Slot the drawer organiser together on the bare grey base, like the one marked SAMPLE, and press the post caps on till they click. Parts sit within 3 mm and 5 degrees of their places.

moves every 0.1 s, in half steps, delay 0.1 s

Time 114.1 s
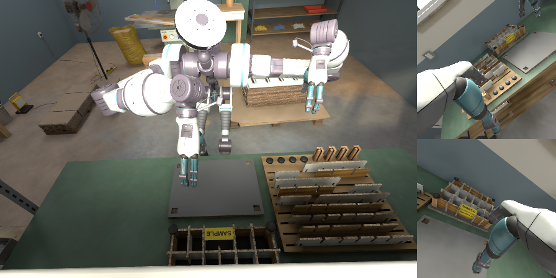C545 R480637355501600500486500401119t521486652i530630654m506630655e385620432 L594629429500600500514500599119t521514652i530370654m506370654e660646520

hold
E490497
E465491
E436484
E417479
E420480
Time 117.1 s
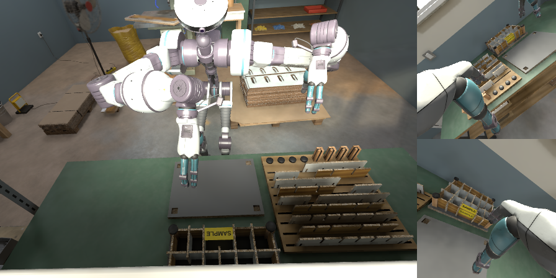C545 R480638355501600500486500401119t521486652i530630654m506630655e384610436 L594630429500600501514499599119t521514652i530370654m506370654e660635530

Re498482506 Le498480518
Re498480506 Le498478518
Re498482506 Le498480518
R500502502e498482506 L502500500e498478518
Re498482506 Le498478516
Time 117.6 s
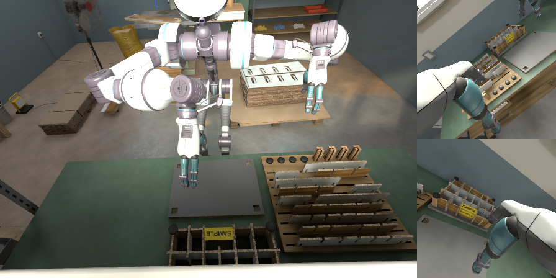C545 R480638355501600500486500401119t521486652i530630654m506630655e383606437 L594630429500600501514499599119t521514652i530370654m506370654e660630535

R498502500e498484506 Le498482514
Re500484506 Le498482512
Re500482506 Le498480514
Re502482506 Le498478514
Re502480508 Le498476514
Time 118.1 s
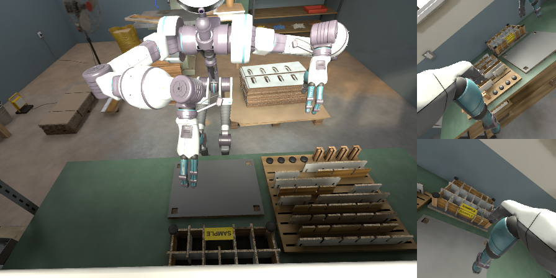C545 R480638355501600500486500401119t521486652i530630654m506630655e383600439 L594630429500600501514499599119t521514652i530370654m506370654e659623540

Re502478510 Le498472516
Re502472510 L500500500e498468518
Re502472510 Le498468516
R500500500e504474510 Le500470514
Re504474512 Le500470514
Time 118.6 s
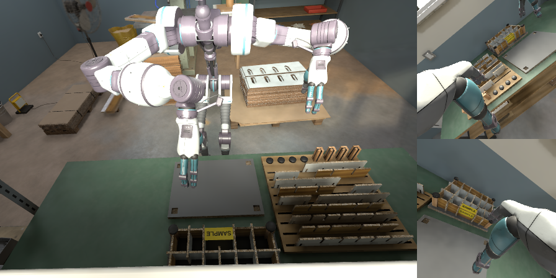C545 R480638355501600500486500401119t521486652i530630654m506630655e384593442 L594630429500600501514499599119t521514652i530370654m506370654e659615545

R500498500e504476512 L500498500e500472512
Re504480510 Le500478510
R500502502
R500496500e502490504 L500498500e500488504
Re502490504 L500496500e500490504
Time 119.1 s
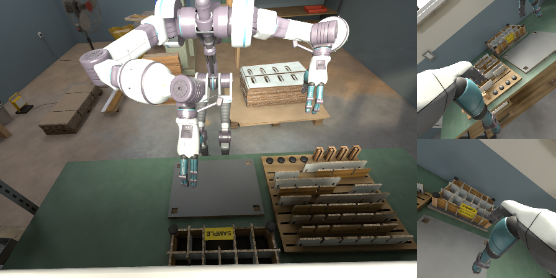C545 R480638355501600500486500401119t521486652i530630654m506630655e385589444 L594630429499600501514500599119t521514652i530370654m506370654e659610547

hold
L500500500
L500500500
hold
hold
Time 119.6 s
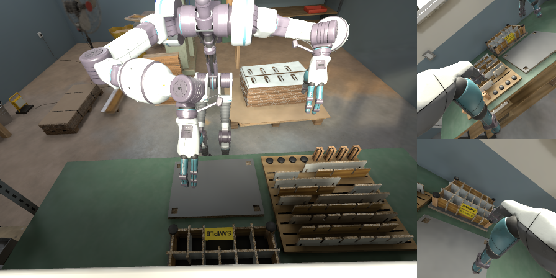C545 R480638355501600500486500401119t521486652i530630654m506630655e385587444 L594630429499600501514500599119t521514652i530370654m506370654e659609547

hold
B501502501
B503506504
B507512507
B511519511
B514525514
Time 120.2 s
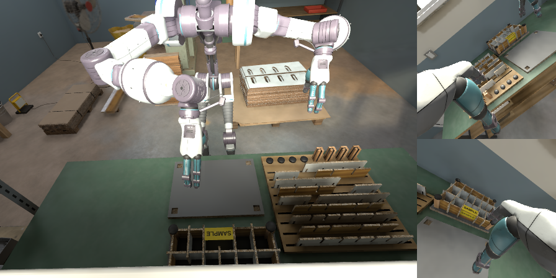C545 R484637354501600500487500401119t521486652i530630654m506630655e388587441 L597629429500600500513500599119t521514652i530370654m506370654e661609547

B517530517
B518533519
B519534520
B519534520
B518533519
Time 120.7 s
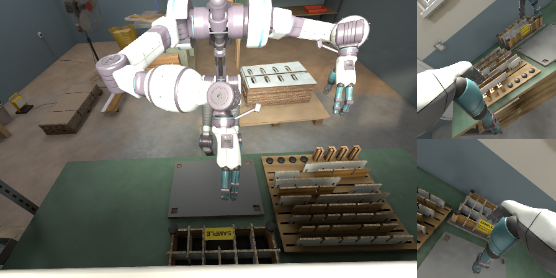C545 R516638341501600500494500400119t521486652i530630654m506630655e416587420 L624629424499600500506500600119t521514652i530370654m506370654e680609547

B517531518
B515527516
B512522513
B509516509
B505509506
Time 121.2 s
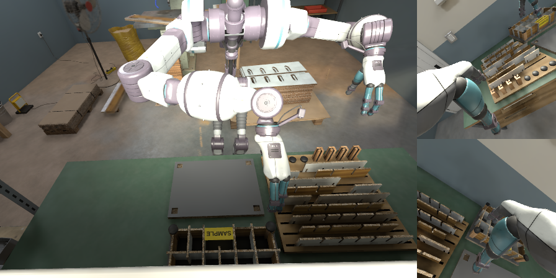C545 R543638332500600500500500400119t521486652i530630654m506630655e437587407 L646630422499600500500500600119t521514652i530370654m506370654e693609549

hold
hold
hold
hold
hold
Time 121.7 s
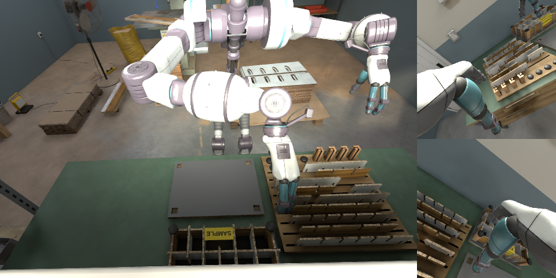C545 R545637332501600500501500400119t521486652i530630654m506630655e438587406 L647629423499600500499500600119t521514652i530370654m506370654e693609549

hold
hold
hold
L496500499
L494502497
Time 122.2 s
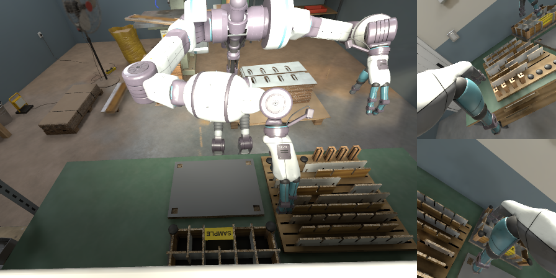C545 R545637332501600500501500400119t521486652i530630654m506630655e438587406 L647629423499600500499500600119t521514652i530370654m506370654e693609549

L495504495500500502500e499506492
L493504493e500510490
L491504492500502502500e501506492
L489502492500502502500e502504490
L487506492e502508488
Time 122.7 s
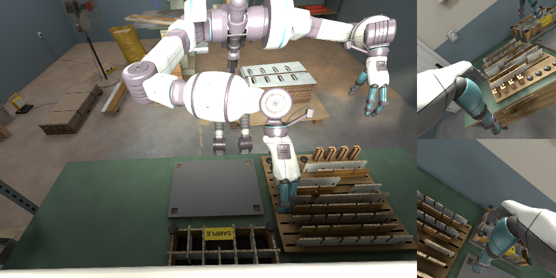C545 R545637332501600500501500400119t521486652i530630654m506630655e438587406 L645630421498600500500500600119t521514652i530370654m506370654e693610547

L486504489500500502500e502512488
L484506489499502504500e500510486
L484506489499502504500e500510486
L482506489499502504500e501508484
L480506486499502504500e501510482
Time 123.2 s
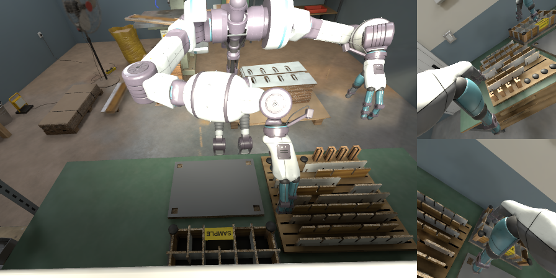C545 R545637332501600500501500400119t521486652i530630654m506630655e438587406 L641632419496600500501500600119t521514652i530370654m506370654e694612543

L478506486497502504500e499512482
L478508486499502504500e501510482
L477508484499502504500e502508478
L475506483499502504500e502508476
L475506483499504504500e501508474
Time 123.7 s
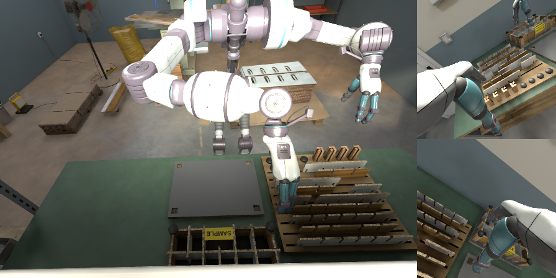C545 R545637332501600500501500400119t521486652i530630654m506630655e438587406 L635633415492600500503501600119t521514652i530370654m506370654e694614537

L473506483e501510472
L473506483499502504500e501508474
L471506483499502504500e501508472
L471506483498504502500e501506472
L470506485498504502500e501504474
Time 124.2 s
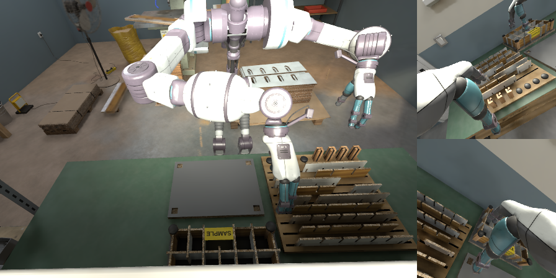C545 R545637332501600500501500400119t521486652i530630654m506630655e438587406 L627635410490599500505501600119t521514652i530370654m506370654e694616528

L470504485499504504500e501502474
L470504485e501502472
L471506483500502502500e501504470
L471504483e502500468
L470504485500502502500e501498470
